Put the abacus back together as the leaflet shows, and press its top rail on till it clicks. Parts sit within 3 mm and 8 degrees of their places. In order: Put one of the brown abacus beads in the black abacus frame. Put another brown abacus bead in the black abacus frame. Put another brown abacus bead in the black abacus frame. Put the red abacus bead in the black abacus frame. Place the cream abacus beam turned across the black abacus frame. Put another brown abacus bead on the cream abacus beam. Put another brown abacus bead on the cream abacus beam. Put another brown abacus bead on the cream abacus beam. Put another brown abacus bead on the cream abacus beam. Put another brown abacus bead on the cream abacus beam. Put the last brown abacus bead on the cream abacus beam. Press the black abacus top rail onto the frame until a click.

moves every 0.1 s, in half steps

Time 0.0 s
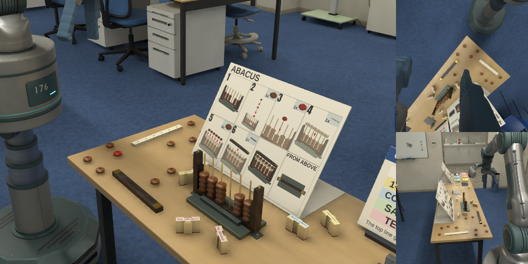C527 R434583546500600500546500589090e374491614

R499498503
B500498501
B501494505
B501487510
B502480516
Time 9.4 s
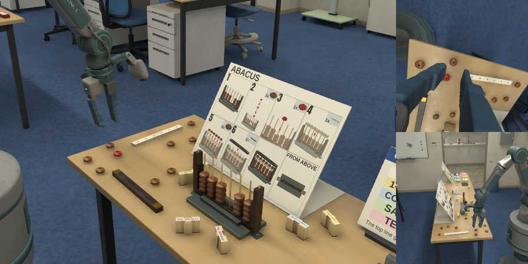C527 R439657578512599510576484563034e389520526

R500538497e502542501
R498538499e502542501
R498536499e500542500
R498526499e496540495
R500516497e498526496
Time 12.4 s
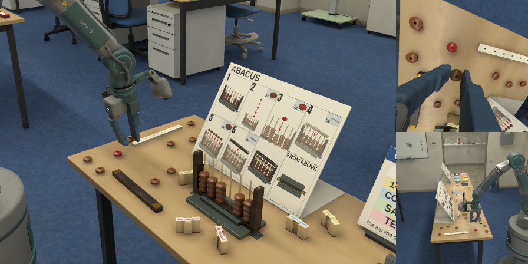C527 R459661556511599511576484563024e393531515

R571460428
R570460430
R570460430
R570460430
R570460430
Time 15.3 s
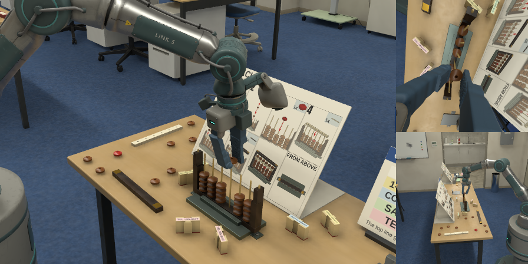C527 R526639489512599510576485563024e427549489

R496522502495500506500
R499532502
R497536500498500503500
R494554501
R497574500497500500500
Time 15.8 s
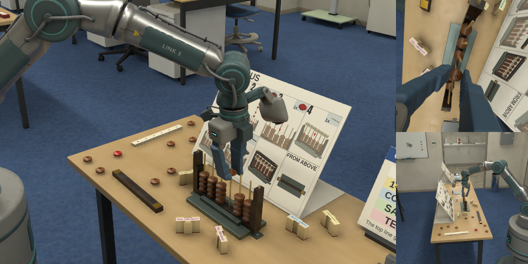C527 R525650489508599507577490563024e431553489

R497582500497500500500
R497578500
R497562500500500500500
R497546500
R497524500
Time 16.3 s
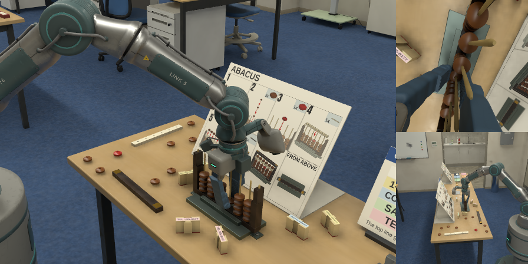C527 R525669489507600506577491563024e437560489

hold
hold
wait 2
R497498500500500500510
hold
hold
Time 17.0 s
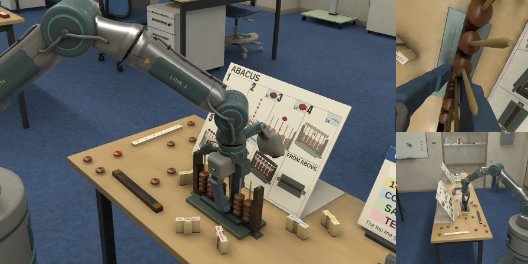C527 R525670489507600506577491563024e437560489

hold
hold
hold
R499486502
R500468503
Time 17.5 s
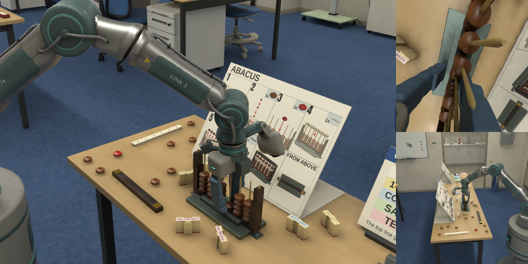C527 R526669489507600506577491563034e437560489

R500440503
R499410502
R497392500
R500386500
R491404518
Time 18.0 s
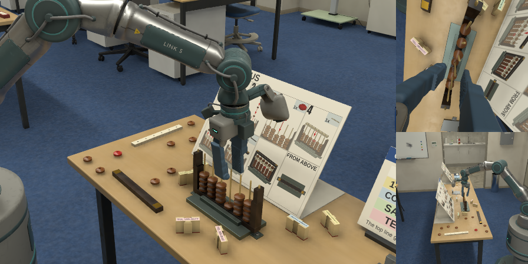C527 R526644490507600506577491563034e431553490

R476430550500498500500
R462458579500496500500
R456480595501494498500
R455494602501494498500
R452498603501494498500
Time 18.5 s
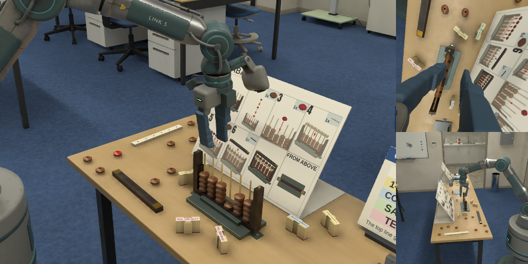C527 R516636513508599507574490566034e421545498

R450496604503494500500
R452496603504494498500
R453496604503494500500
R452496604501494498500
R452496605501494499500
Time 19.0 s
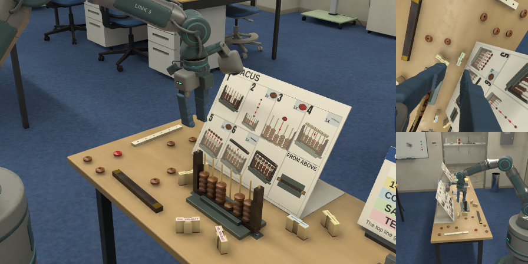C527 R504636541509599508570488570034e413540509

R451496604504494498500
R453498604504494498500
R453500602
R455510598503496500500
R458532593504494499500
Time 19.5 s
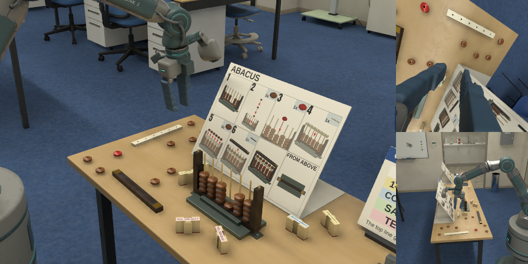C527 R492638569510599510567486573034e407539519

R464560577503494500500
R474584554
R481598535501498499500
R485602525
R488590520
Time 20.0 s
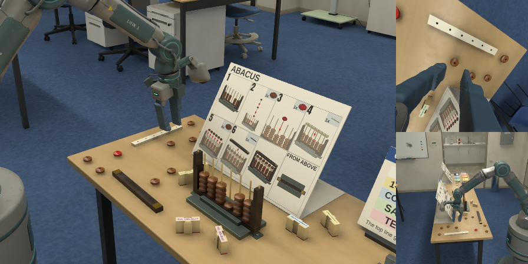C527 R486663581510599511565485575034e412546529

R493566513503498500500
R494536506
hold
R499500499
hold
hold
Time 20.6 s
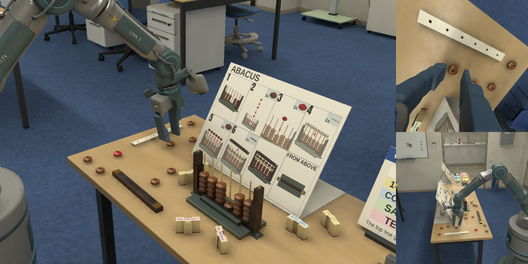C527 R485670583510599512564484575034e415549532

hold
hold
R500496497
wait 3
R499508496500500500497
R497520494
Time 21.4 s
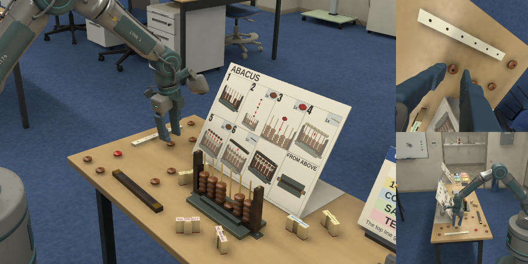C527 R486670582510599512564484575034e415550532

R497528494
R499528496
R497522497
R497516497
R497506497
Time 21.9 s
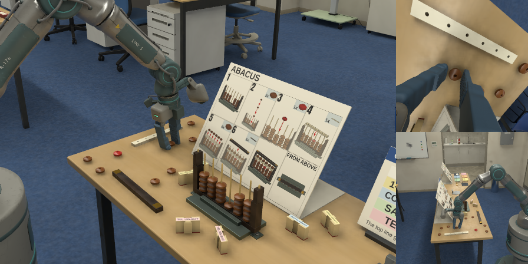C527 R485677582510599512564484575030e418552533

hold
R499504499500500500482
hold
hold
hold
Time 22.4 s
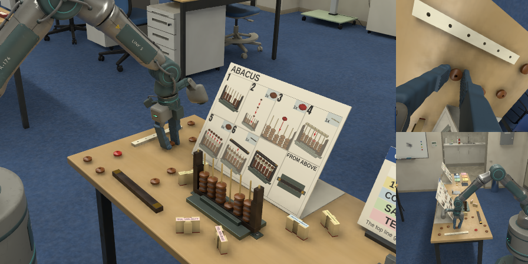C527 R485677581510599512564484575024e418552533

hold
hold
R499490499
R499474499
R500444494
R503416486500502500500
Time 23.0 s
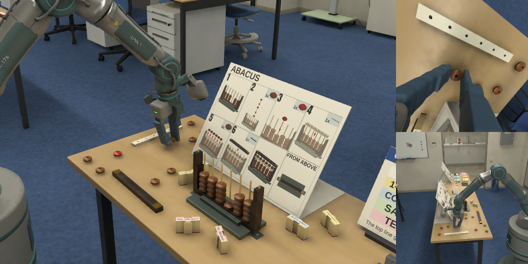C527 R485672581510599512564484575024e416550532

R506396480
R509392478
R510396476
R512400475
R512420469500502500500
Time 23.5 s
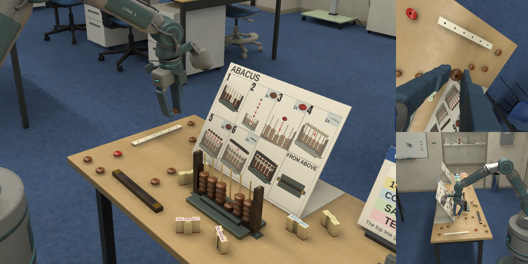C527 R488645575510599512565484574024e407540523

R516450459500504500500
R525476442500504500500
R535490419500504500500
R539496404500506500500
R541498398499506499500
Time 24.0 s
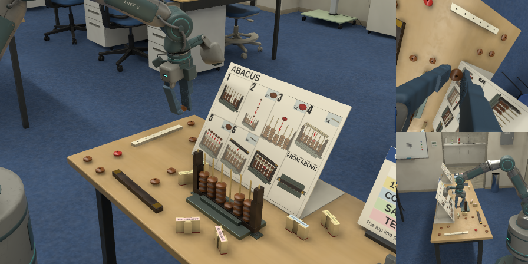C527 R496638557511599512568484572024e408538515

R543498400499506499500
R543498401497506500500
R542500400497506500500
R541500400499506499500
R540498400498506499500
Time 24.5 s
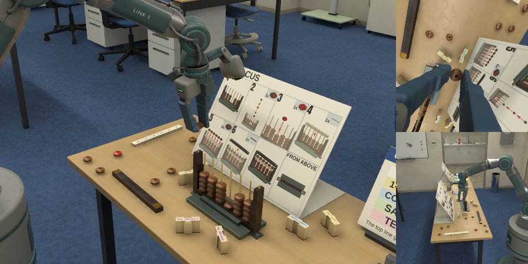C527 R508638530511599511571484568024e414540505

R542498399498506499500
R542500400
R541500402500506500500
R541498402500506500500
R540498404498506499500
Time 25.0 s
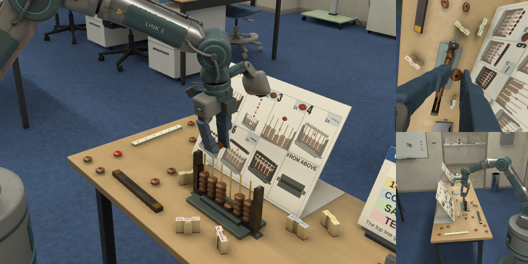C527 R519638503511599511575484564024e422545494

R534498417
R525498441498504499500
R512496467
R502496487
hold
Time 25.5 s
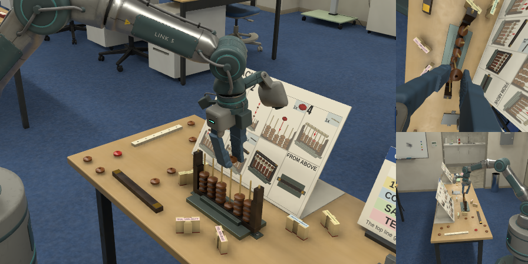C527 R526639489512599510576484562024e426549489

hold
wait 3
R498496503
R496496505
hold
hold
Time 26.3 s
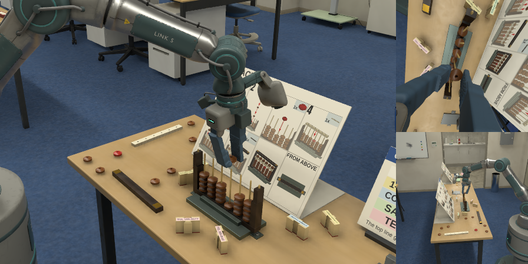C527 R525639489512599510576484563024e426549489

hold
R498510499498500503500
R501522498495500506500
R500530500
R497532500497500500500
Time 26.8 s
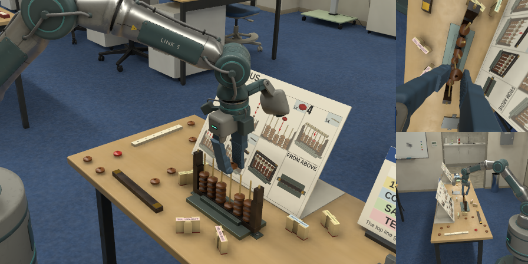C527 R526644489509599508577488563024e429551489

R494546501497500500500
R497564500
R498576499499500502500
R497576500499500502500
R497564500
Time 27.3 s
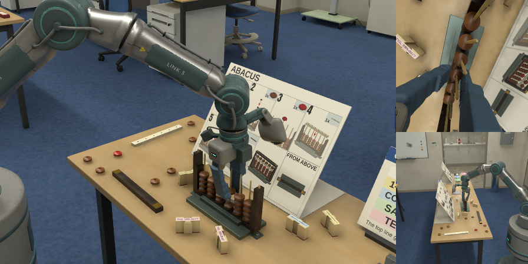C527 R526663489507600506577490563024e434557489

R497546500
R497522500
hold
hold
hold
R497496500500500500510
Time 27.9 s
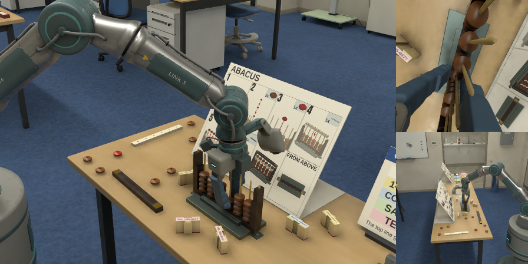C527 R526667489508600506577490563024e436559489

hold
hold
hold
R497494500
R499478502
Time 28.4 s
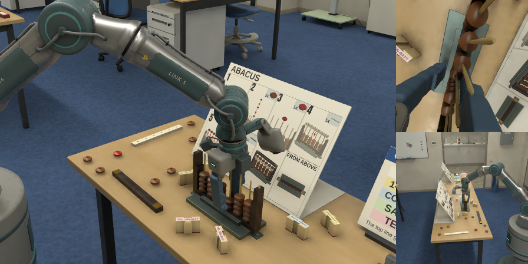C527 R526667489507600506577490563034e436559489

R500456503
R500426503
R499402502
R496390502
R490398510
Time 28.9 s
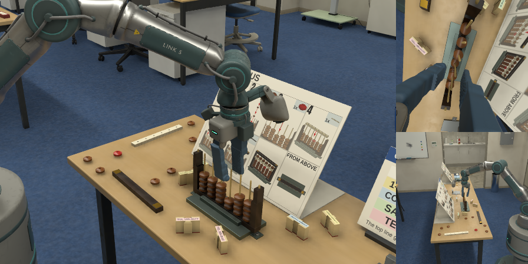C527 R526644490508599506577490563034e430553490

R469430537
R449464567501500498500
R435490586
R431502588501500498500
R431512588502500497500
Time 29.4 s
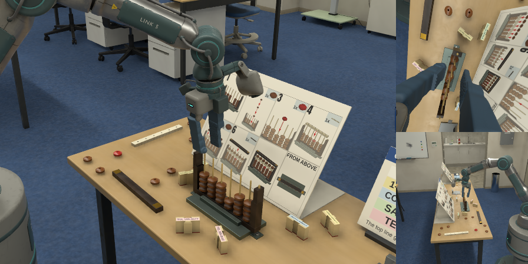C527 R513638507509599507577489563034e418542497

R432518587
R436534582503500500500
R443552577503500500500
R449570569503500500500
R453578560
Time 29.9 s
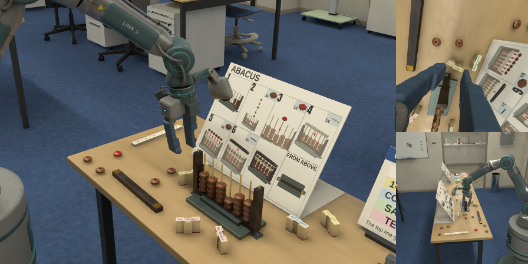C527 R496653530511599509577486563034e411538505

R457582555503500500500
R459580552502500497500
R468562541
R477540528
R489516512
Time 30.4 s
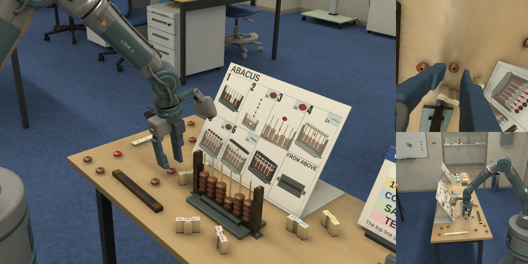C527 R488670540512599509577485562034e414541512

hold
R498496499
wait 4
R498498499
hold
hold
R500498500
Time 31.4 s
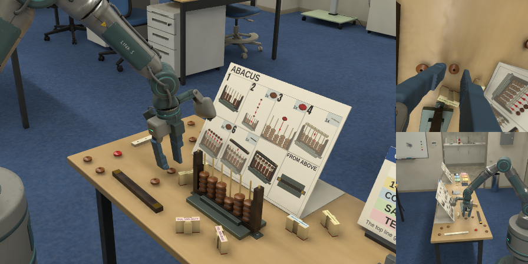C527 R488670540512599510577484562034e414541512

hold
R498504499500500500496
R497512498
R497522500
R497528500
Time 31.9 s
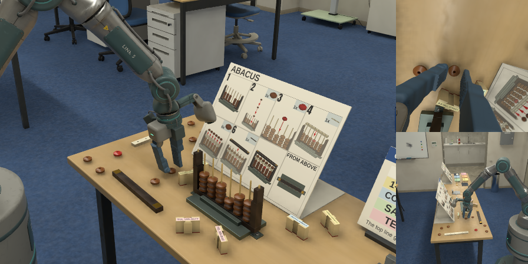C527 R488674540512599510577485562030e416543512

R498526499
R497518498
R497508498
R496504499
R497504500500500500483
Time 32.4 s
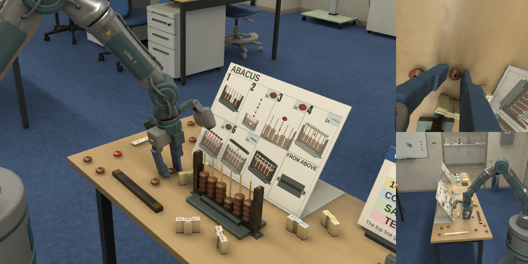C527 R488677540512599509577485562029e418544513

hold
hold
hold
R500498500
R498482499
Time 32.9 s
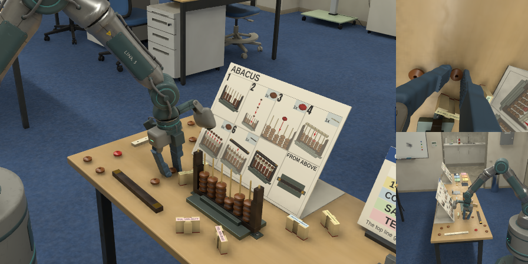C527 R488677540512599509577485562023e418545513

R502460494
R514430478
R528412461
R535406452
R539408447
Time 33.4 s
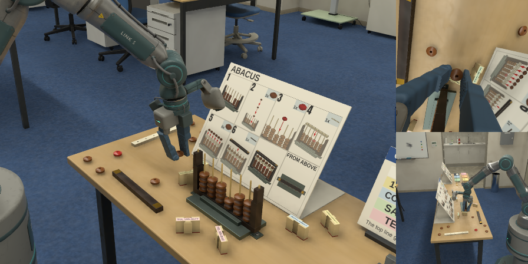C527 R495657531512599510577484562023e412539507

R542412442500500500500
R546418437
R550436428
R558454421
R563474414
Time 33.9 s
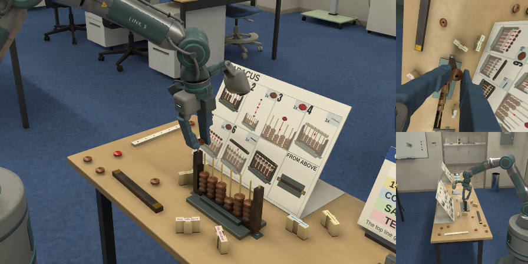C527 R509640512512599510577484562023e413539499

R565486411
R565492411
R562494416
R546494434
R530494455
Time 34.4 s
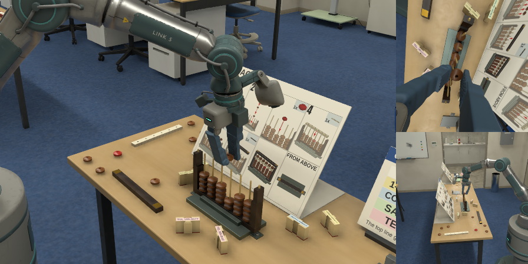C527 R524639491511599510577485562023e425548490

R513494479
hold
R499498502
R499498502
R497500500
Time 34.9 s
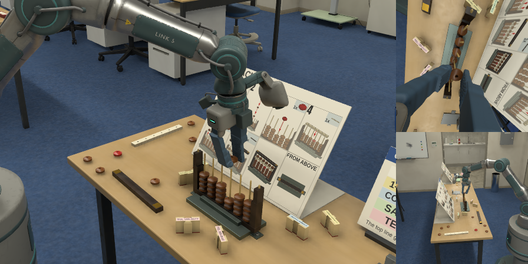C527 R526639489512599510577485562023e427549489

R497508500498500503500
R497518500495500506500
R497526500
R497528500
R497538500
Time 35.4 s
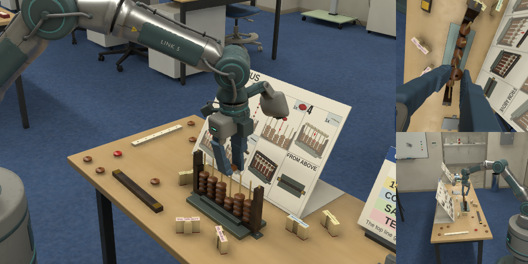C527 R526645489509599508577488563023e429552489

R497552500
R499564502
R499570502498500499500
R499560502
R499540502
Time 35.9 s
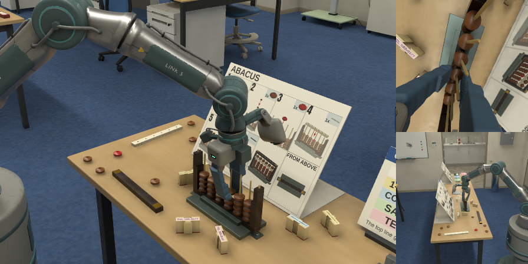C527 R526662489509599508577488563023e434556489

R499518502
R499504502
hold
hold
R499496502500500500511
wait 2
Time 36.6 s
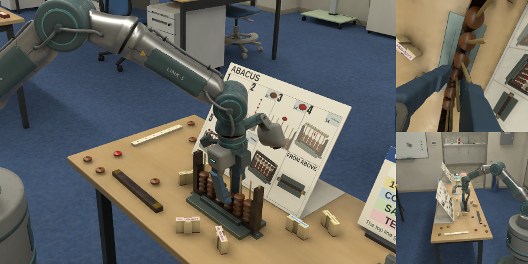C527 R526664489509599507577489563024e435558489

hold
hold
hold
R497486500
R499468502
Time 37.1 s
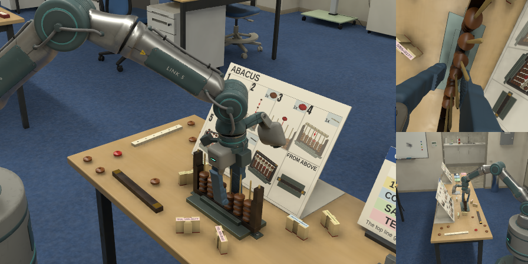C527 R526663489509599507577489563034e435557489

R500440503
R499412502
R492400504
R486402512
R467428530
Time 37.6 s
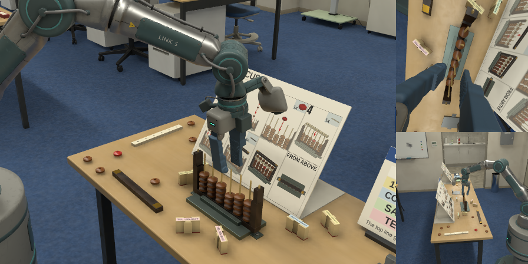C527 R525640491509599507577488563034e428550490

R439464554501500498500
R421490571
R415502576
R417508575
R417512575
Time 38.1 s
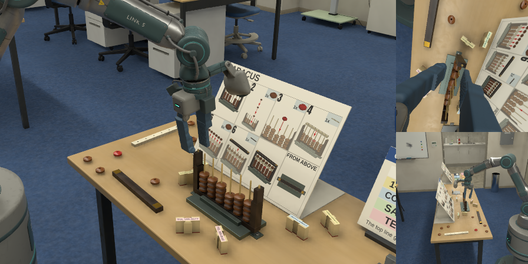C527 R504639510510599507577487563034e412538497

R417516575503500500500
R419522575
R421530573
R422538572
R423540570
